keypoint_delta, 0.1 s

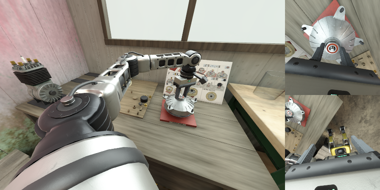R 246 -38 85, 0 100 0, 51 0 -86, 110. L 223 318 453, 0 100 0, -93 0 -37, 48. Base. Head 60 35. Camera 450, 0 57 82, 100 0 0

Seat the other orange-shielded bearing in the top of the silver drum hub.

R500500500 L500491500530501512471500488 E499500
